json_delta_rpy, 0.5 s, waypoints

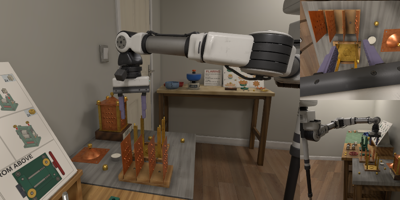R 760 217 998, -4 4 -100, 97 23 -3, 56. Base. Camera 557 794 1188, 24 -94 -23, -97 -24 -2

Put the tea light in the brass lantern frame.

{"arm": {"position": {"x": 101.9, "y": -36.2, "z": -70.0}, "rotation": {"roll": -1.7, "pitch": -1.7, "yaw": -28.9}}, "base": {"forward": -0.3, "left": -0.1, "turn_left": 0.0}}
